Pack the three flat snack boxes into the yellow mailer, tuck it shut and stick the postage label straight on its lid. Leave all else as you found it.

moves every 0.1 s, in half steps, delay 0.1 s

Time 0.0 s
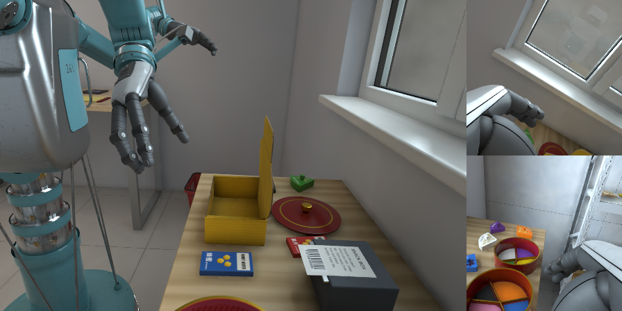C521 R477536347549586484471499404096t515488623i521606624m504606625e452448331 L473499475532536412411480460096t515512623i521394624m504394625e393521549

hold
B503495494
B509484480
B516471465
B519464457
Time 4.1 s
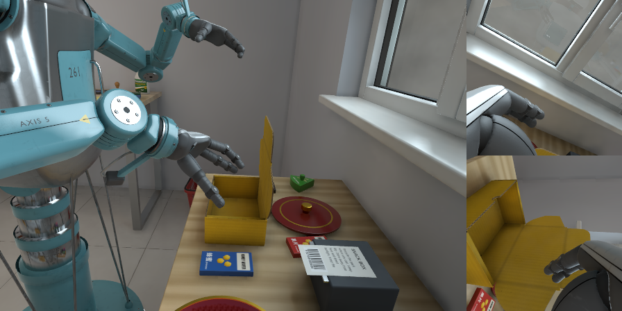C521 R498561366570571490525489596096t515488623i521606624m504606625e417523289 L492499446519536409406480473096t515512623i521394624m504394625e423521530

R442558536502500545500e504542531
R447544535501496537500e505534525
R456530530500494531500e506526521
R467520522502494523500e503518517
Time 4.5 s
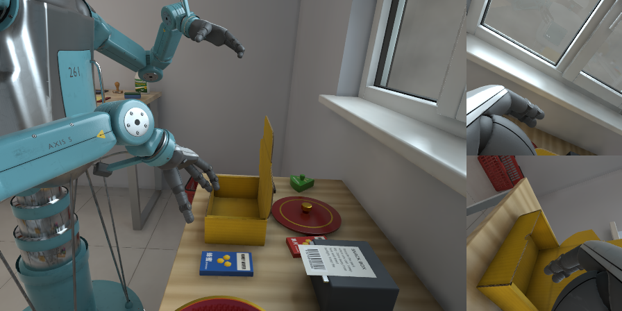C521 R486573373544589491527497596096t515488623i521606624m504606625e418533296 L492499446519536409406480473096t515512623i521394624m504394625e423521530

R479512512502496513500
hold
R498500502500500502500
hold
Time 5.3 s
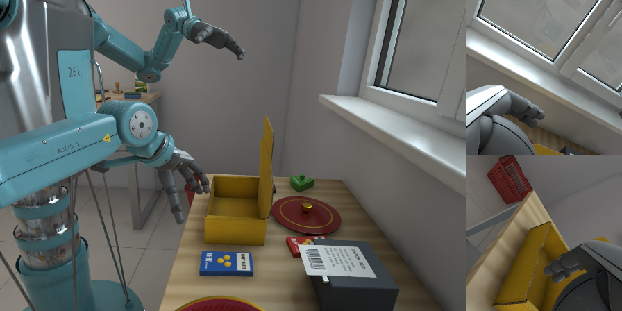C521 R482576375537593492525498597096t515489623i521604625m504605625e418535298 L492502445513529405406474479096t515511623i521396625m504395625e422521530

R513502484500496500500t500508501i500493501m500488500 L509550506449524521500t500492501i500507501m500511500
R516502481500494500500t500506500i500495500m500495500 L511554506445522522500t500494500i500505500m500505500
R518502477500492500500t500501500i500500499m500501500 L511554506443518522500t500495501e474570453
R521504475500490500500t500512501i500493501m500498500 L508554503441516522500t500482501i500512501m500505500
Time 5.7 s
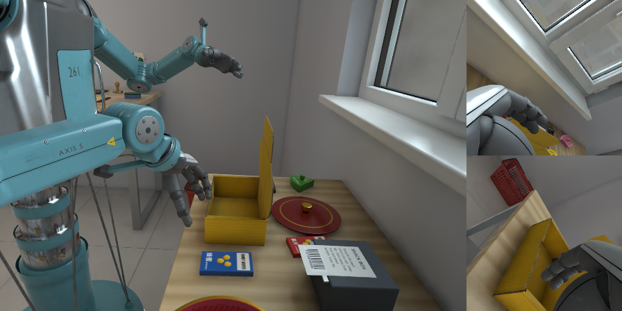C521 R485576372537593494521498598079t515499624i521594626m504594625e420531296 L494511447495493400410458508080t515501624i521406626m504406625e414531528

R523506474500488500500t500503500i500499500 L506552501443514524500t500497500i500501500m500501500
R523508474500486500500t500510501i500493501 L506552501442510526500t500486500i500508501m500505500
R525508476500488498500t501521499i500485500m500492500 L504552499442506526500t500508499i500495499m500499500
R524512478500488498500t500497499i500501499m500499500 L504550499442502528500t500507499i500496499
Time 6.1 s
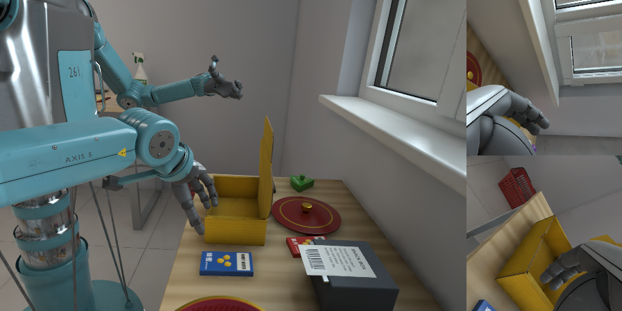C521 R490577367537593497512498599067t515508625i521589626m504592625e423526292 L495521448492450414420452535063t515489625i521413626m504410625e409546513

R524516480500488500500i500506499m500501500 L503548496444500530500
R521518486500490500500 L503548496445498533500
R516520493500492500500 L503548496445496533500
R513518496500494500500 L503546496447494535500
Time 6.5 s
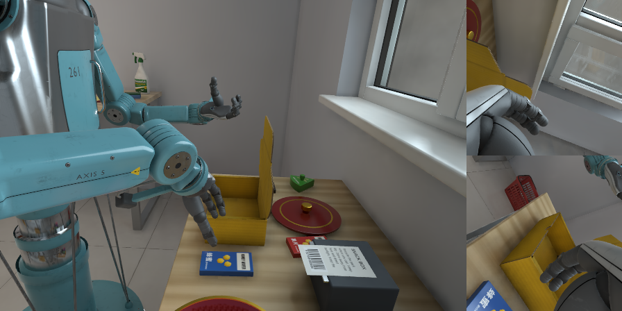C521 R495581363538593500504498600072t515504624i521591625m504591625e425525292 L496530448507419442430454555076t515498624i521408625m504408625e403555497

R511516498500496500500 L503544496448492537500e462516450
R506512499500498500500 L503542496450490538500e463510471
R504508501500498500500 L501542496452488540500e459510466
R502506500 L501540494454488542500
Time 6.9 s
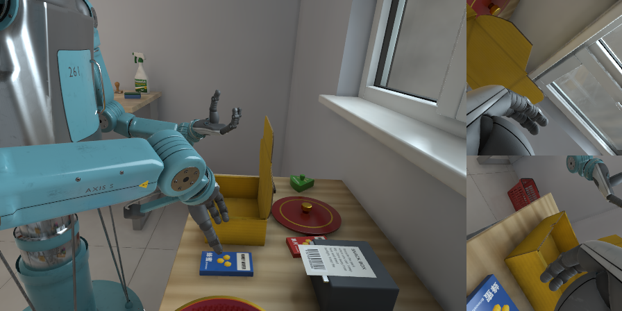C521 R497584363538593502501498600073t515503624i521591625m504591625e426527294 L498539449534409477438460567076t515498624i521408625m504408625e396559486

L503538494455488545500
L505536497457488547500
R500500500 L504534499459490547500
L504534499462490550500
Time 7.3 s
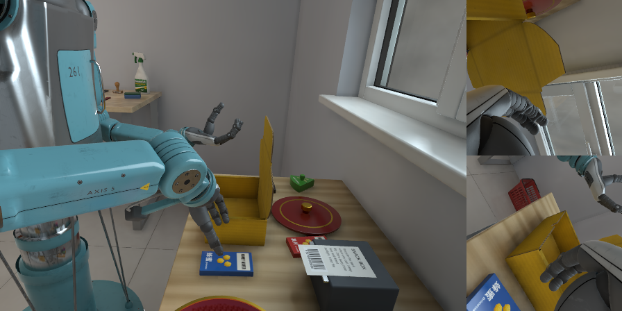C521 R497584363538593502500498600073t515503624i521591625m504591625e427527294 L500548450563423510444464575076t515499624i521408625m504408625e386561476

L505534497464490550500
L507532497464490552500
L508530499464492552500
L510528502466492555500
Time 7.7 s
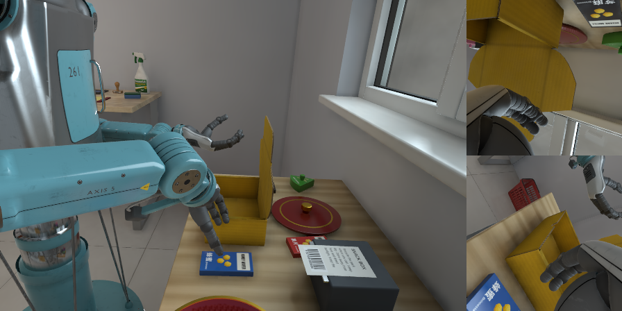C521 R497584363538593502500498600073t515503624i521591625m504591625e427527294 L502556450584457532452466581076t515499624i521408625m504408625e380561469

L512530502469494555500
L512530502469496557500
L514530503471498558500e549504529
L516528501471502558500e571500554
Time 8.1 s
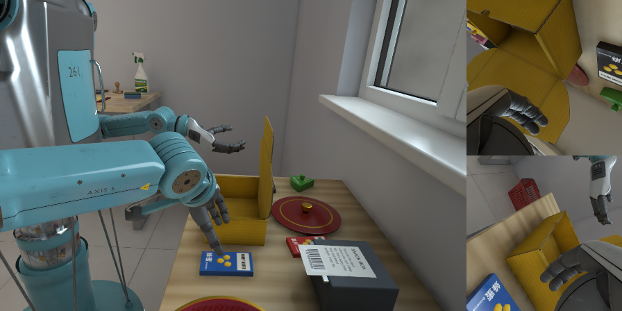C521 R497584363538593502500498600073t515503624i521591625m504591625e427527294 L504564451591502540462469587076t515499624i521408625m504408625e383561470

L518530503471504558500e588492575
L517532505471506558500e600480588
L519532508473506560500e604468588
L521532510473508560500e598462563
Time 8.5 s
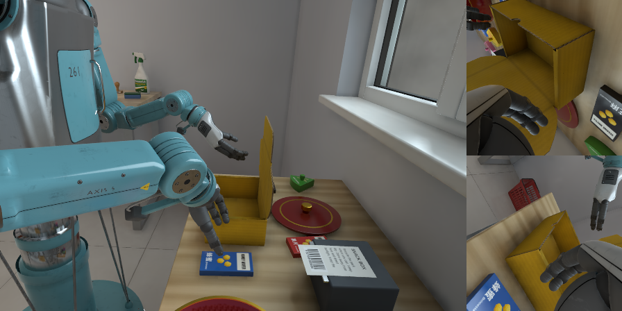C521 R497584363538593502500498600073t515503624i521591625m504591625e427527294 L508572451582547532477475594076t515499624i521408625m504408625e400559484

L523532508473512558500
L525532507471514556500
L525530507470516553500
L522526504473516546500
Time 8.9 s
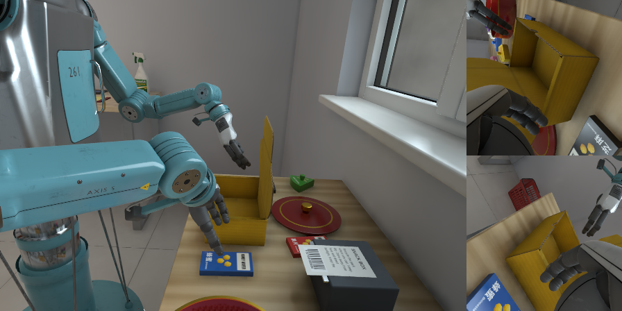C521 R497584363538593502500498600073t515503624i521591625m504591625e427527294 L512580452556582513493488599076t515499624i521408625m504408625e419551493

L518520501477512536500
L510512500486506522500
L502504500
hold
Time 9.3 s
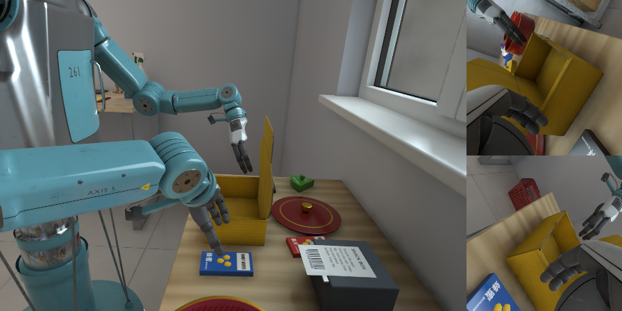C521 R497584363538593502500498600073t515503624i521591625m504591625e427527294 L514584452537593497502502600076t515499624i521408625m504408625e431544492

hold
R504518501
R506538501
R508554501
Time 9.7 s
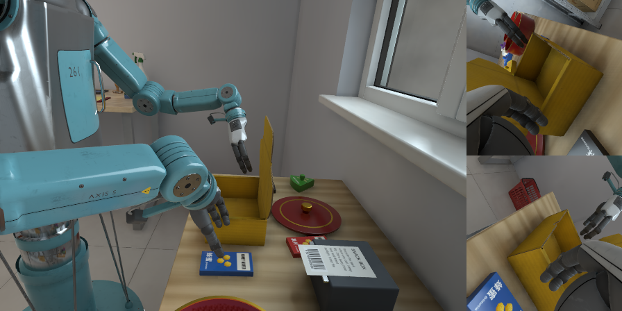C521 R497587363538593502500498600073t515503624i521591625m504591625e427528295 L514584452537593498502502600076t515499624i521408625m504408625e431544492

R510558500
R510550500
R506536501
R506526501
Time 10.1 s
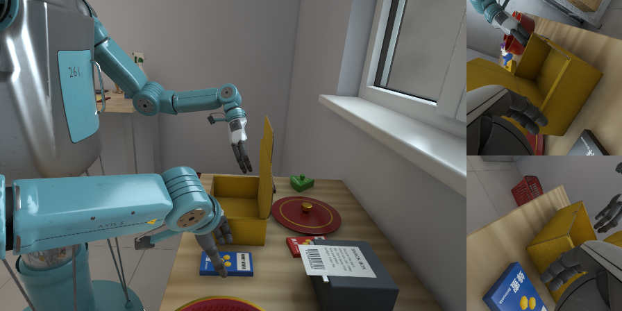C521 R499598363538593502500498600073t515503624i521591625m504591625e427533299 L514584452537593498502502600076t515499624i521408625m504408625e431544492

R504522501
R502514498
hold
hold
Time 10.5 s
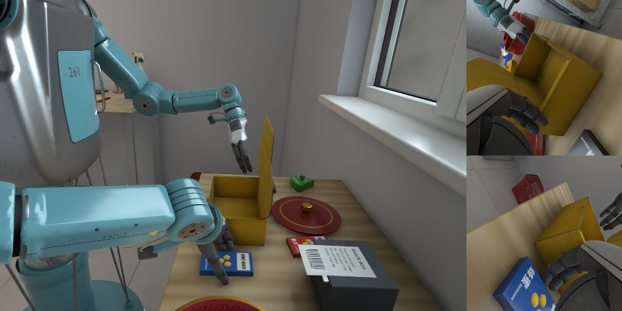C521 R500602363538593502500498600073t515503624i521591625m504591625e428535302 L514584452537593498502502600076t515499624i521408625m504408625e431544492

hold
Rt500508500i500493500m500494500
Rt500513500i500488500m500489500
Rt500507500i500487500m500488500
R500502500t500505500i500494500m500495500
Rt500499500i500495500m500500499
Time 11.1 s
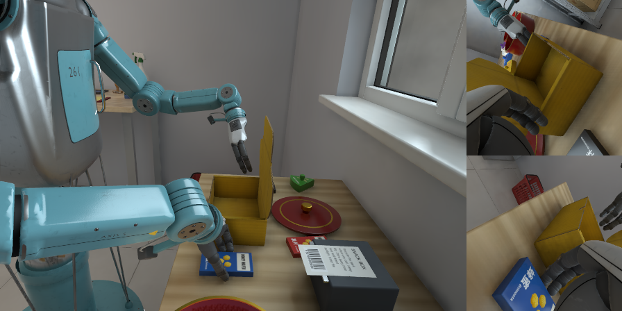C521 R500601363538593502500498600055t515512624i521583625m504582625e428535301 L514584452537593498502502600076t515499624i521408625m504408625e431544492

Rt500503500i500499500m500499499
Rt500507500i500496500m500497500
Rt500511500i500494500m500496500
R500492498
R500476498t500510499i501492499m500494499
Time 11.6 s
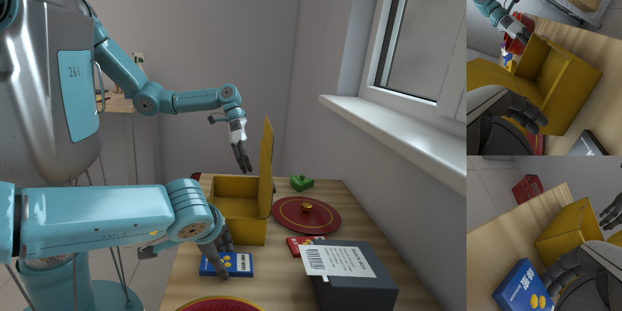C521 R500601363538593502500498600052t515514624i520581625m504581625e428535301 L514584452537593498502502600076t515499624i521408625m504408625e431544492

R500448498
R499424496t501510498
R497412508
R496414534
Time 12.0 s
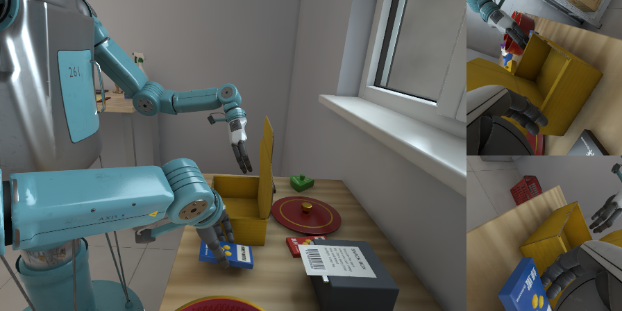C521 R500592362538593501500498600048t515515624i522580625m504577625e428531298 L514584452537593498502502600076t515499624i521408625m504408625e431544492

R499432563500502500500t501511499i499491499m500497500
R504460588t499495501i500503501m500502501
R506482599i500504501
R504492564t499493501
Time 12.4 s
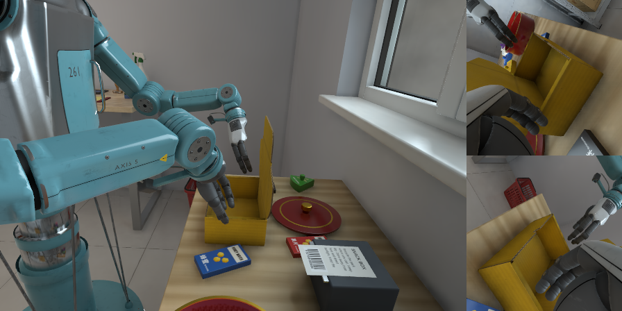C521 R499577374538592501501498600035t516523623i521573625m504575625e433531300 L514584452537593498502502600076t515499624i521408625m504408625e431544492

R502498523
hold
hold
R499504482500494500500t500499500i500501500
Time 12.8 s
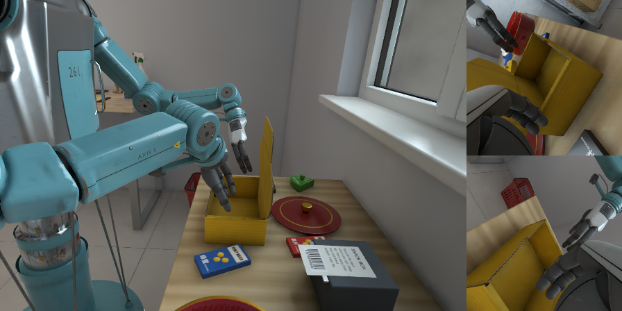C521 R500576383538592501501498600045t515517624i521577625m504577625e436535306 L514584452537593498502502600076t515499624i521408625m504408625e431544492

R497510461500488502500t500493500i500506500m500506500
R496516444499480504500t500488500i500512500m500512500
R495522438499474504500t500487500i500513500m500513500
R493528438499470504500
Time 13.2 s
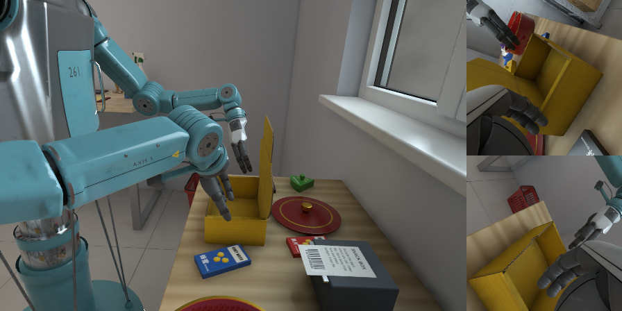C521 R499578376536593504493499600057t515511624i521583625m504583625e435531301 L514584452537593498502502600076t515499624i521408625m504408625e431544492

R492536446497468506500
R493548462497468506500
R493558480499470506500
R495558495499476504500
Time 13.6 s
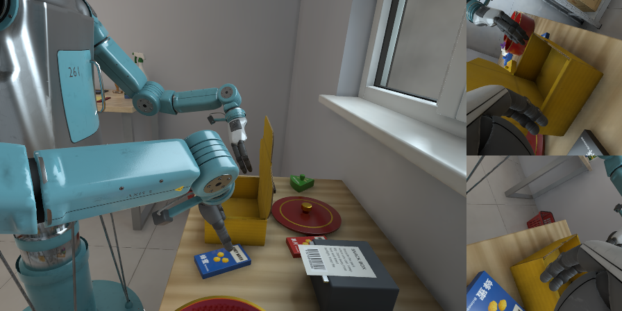C521 R498586365531594511471499596074t515502624i521591625m504591625e435529299 L514584452537593498502502600076t515499624i521408625m504408625e431544492

R500552502498482502500
R503540505
R504530503
R504526503
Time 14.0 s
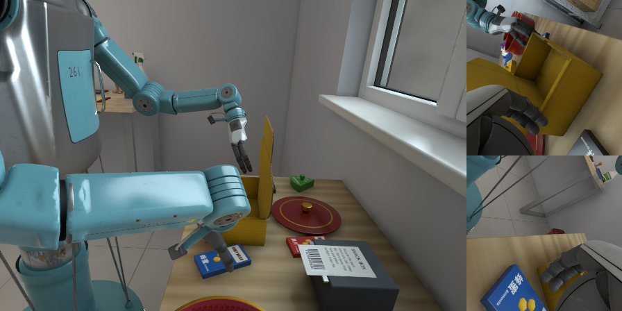C521 R497597365528595514458499591074t515502624i521591625m504591625e437533305 L514584452537593498502502600076t515499624i521408625m504408625e431544492

R504522501
R502514500
hold
R500502500
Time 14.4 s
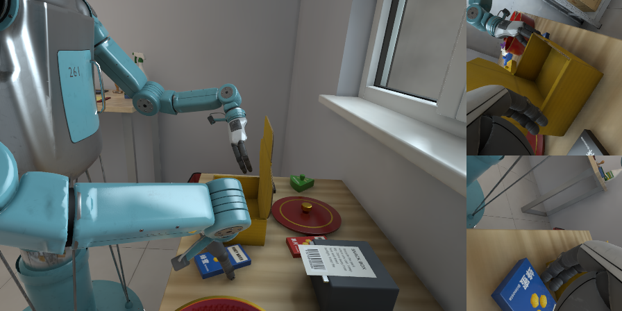C521 R498601365528595514458499591074t515502624i521591625m504591625e438535307 L514584452537593498502502600076t515499624i521408625m504408625e431544492

hold
Rt500504500i500497500m500497500
R500500500t500509500i500491500m500492500
Rt500513500i500487500m500488500
Rt500502500i500499500m500499500
Rt500505500i500497500m500499500
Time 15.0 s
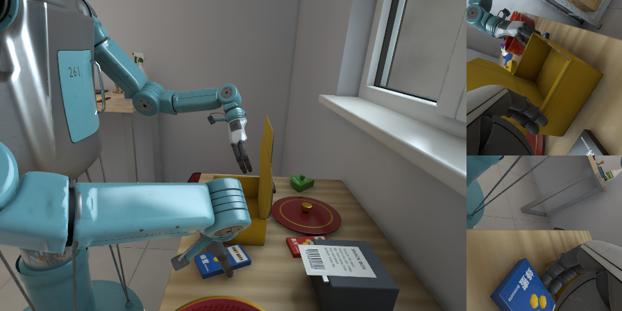C521 R498601365528595514458499591059t515510624i521584625m504584625e438535307 L514584452537593498502502600076t515499624i521408625m504408625e431544492

Rt501509500i500494500m500498500
Rt501512499i500492500m500495499
hold
R500498500t500509499i500492499m500495499
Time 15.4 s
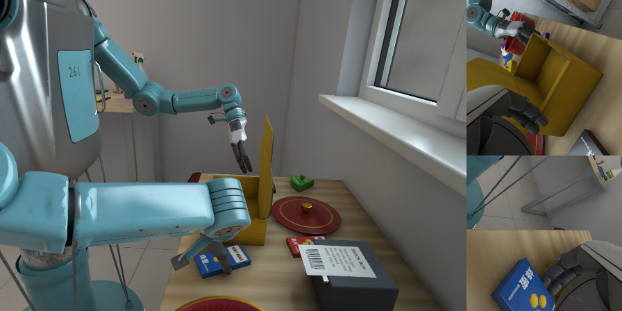C521 R498601365528595514458499591052t515515624i521582625m504582625e438535307 L514584452537593498502502600076t515499624i521408625m504408625e431544492

R500482498t500509499i500491499
R500462498500502500500
R499434494500508500500
R496416491500514500500
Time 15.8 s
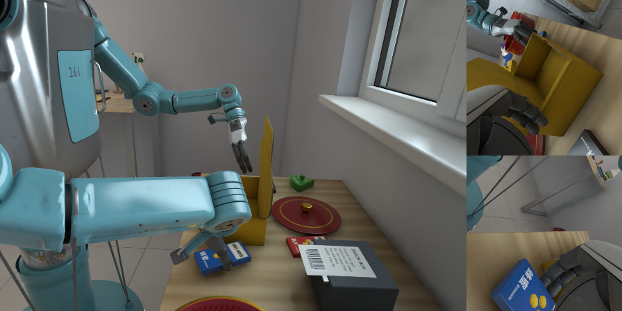C521 R498597365528595514459499591050t515515624i521580625m504581625e438534305 L514584452537593498502502600076t515499624i521408625m504408625e431544492

R496412511500520500500
R498420542500522500500
R503444574502524500500
R509470595502526500500
